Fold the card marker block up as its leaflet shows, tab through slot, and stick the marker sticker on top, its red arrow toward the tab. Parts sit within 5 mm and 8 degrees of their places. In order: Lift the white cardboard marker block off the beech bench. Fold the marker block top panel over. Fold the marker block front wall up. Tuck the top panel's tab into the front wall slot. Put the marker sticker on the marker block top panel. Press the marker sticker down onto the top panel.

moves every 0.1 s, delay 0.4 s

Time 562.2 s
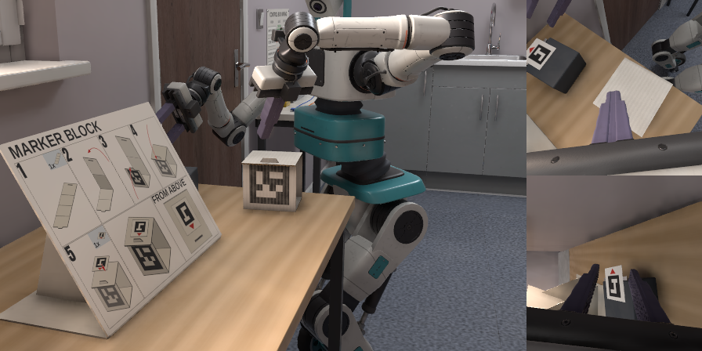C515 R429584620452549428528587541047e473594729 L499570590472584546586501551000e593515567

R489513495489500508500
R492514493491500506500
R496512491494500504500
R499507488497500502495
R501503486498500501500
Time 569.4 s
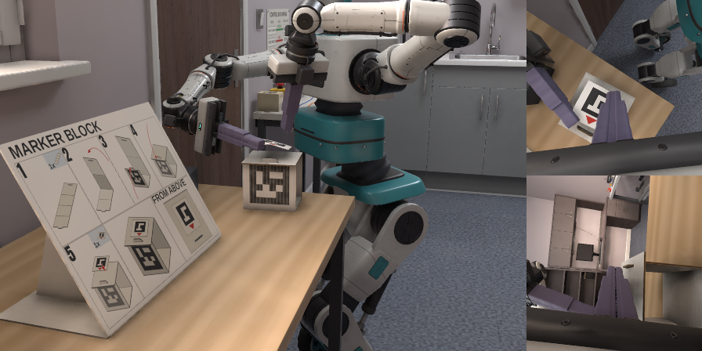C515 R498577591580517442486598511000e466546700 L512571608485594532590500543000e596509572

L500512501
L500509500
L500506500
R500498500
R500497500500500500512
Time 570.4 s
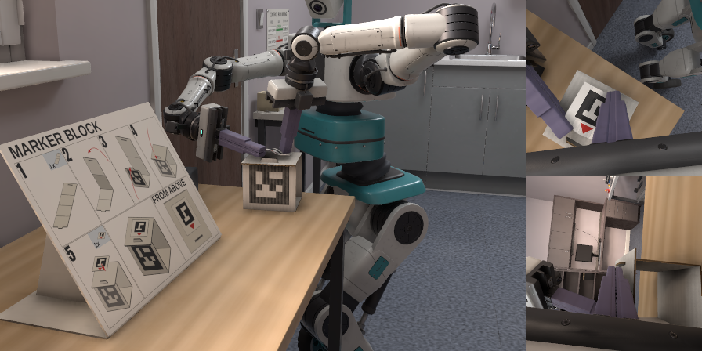C515 R499580591579518441486598511000e465548700 L512583609484594531590501543000e595513569

R500501500
hold
hold
hold
R498500501
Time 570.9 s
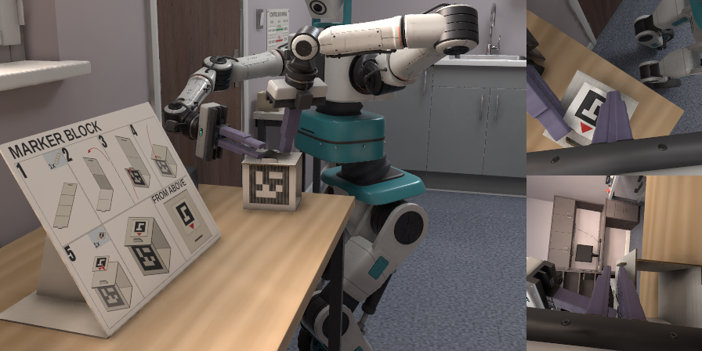C515 R499580591579517441486598511012e465548700 L512583609484594532590501543000e595513569

R495499503
R489497507
R483496511
R480495515 L500502500
R480494515 L500499499
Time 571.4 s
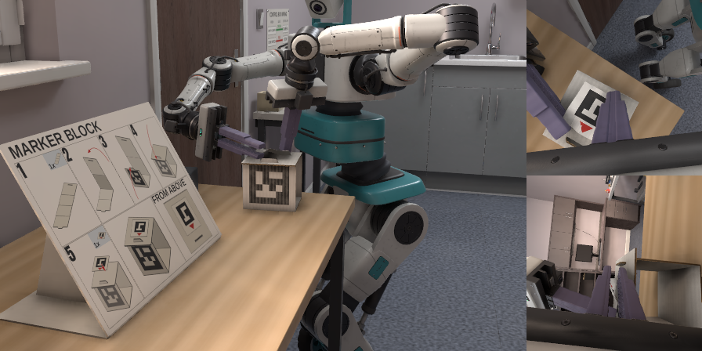C515 R498579592579517441486598511012e465548701 L512583609484594532590501543000e595513569

R484492512 L497492497
R488491509 L492486494
R491491508e497492504 L485490487
R491491507e497493503 L478496482
R491492506e497493504 L477501481
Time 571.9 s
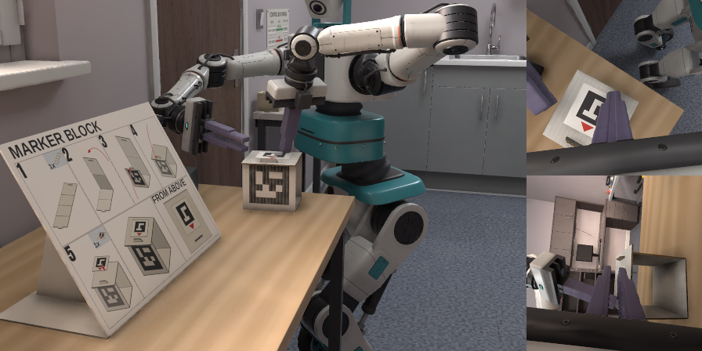C515 R488577598579518441486598511012e461546706 L512583609485594532590500543000e595513569

R492493506 L480504484
R495493505 L488507490499500500500
R496494503 L495510496
R497497502 L499509499
R498498502 L500507500
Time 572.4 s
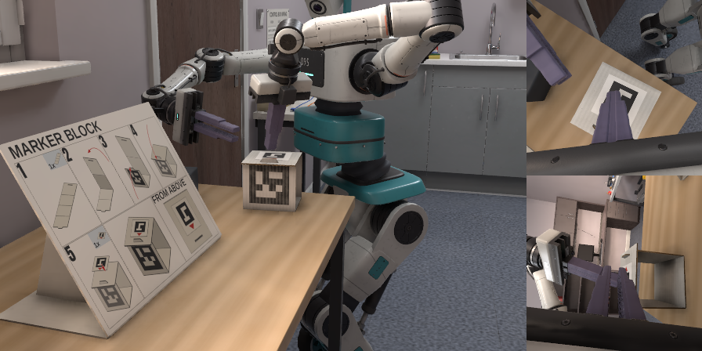C515 R483572603579518441486598511012e459542709 L501580600485594532590500543000e585506570

hold
hold
hold
hold
R499498500 L501495500
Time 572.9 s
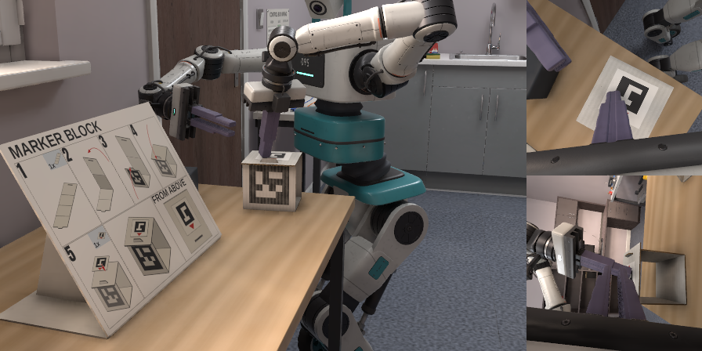C515 R481569604579517441486598511012e458541710 L500583599485594531590500543000e583506570

R498494501500500500516 L501486499500500500520
R497488502 L501472496
R497484502500500500538 L503460493500500500540
R497482503 L504453491500500500540
R497482503500500500533 L505454490500500500540
R497485502 L504464492500500500537
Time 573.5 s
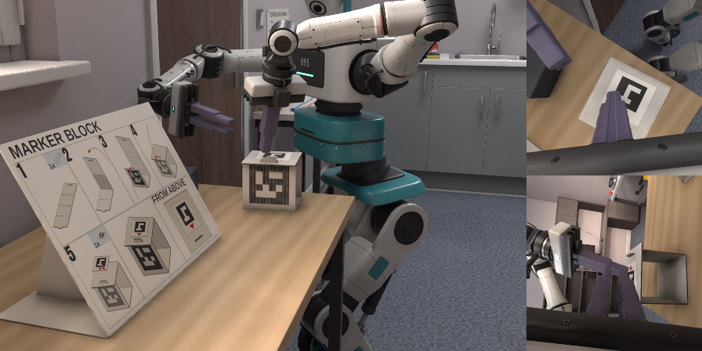C515 R481568604579517441486598511012e458540711 L500579598485594531590500543000e584506570

R498490501 L503476494
R498495501 L501488497
hold
hold
hold
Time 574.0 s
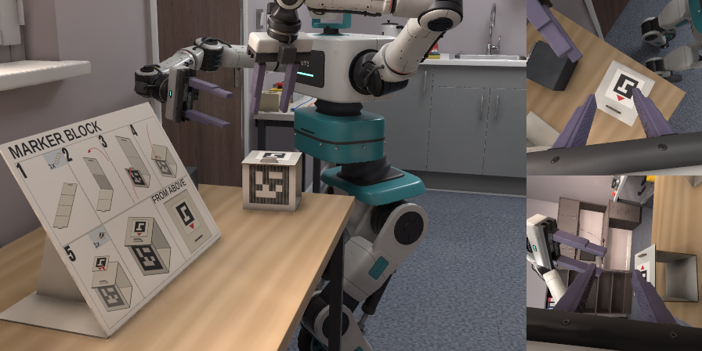C515 R479558606579518441486598511060e457535712 L502555594484594531590501543060e588501574

L500500500
hold
hold
hold
hold
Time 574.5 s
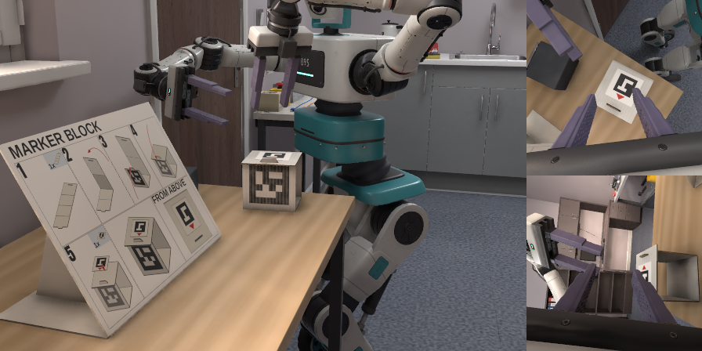C515 R479558606579517441486598511060e457535713 L502554593485594531590501543060e587500574

hold
hold
hold
hold
hold
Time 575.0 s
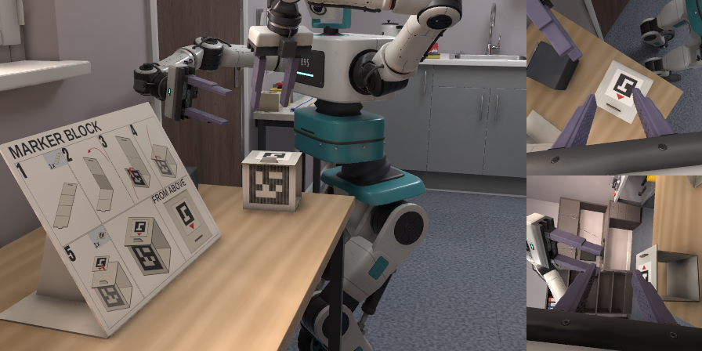C515 R479558606579517441486598511060e457535713 L502554593485594531590500543060e587500574

done
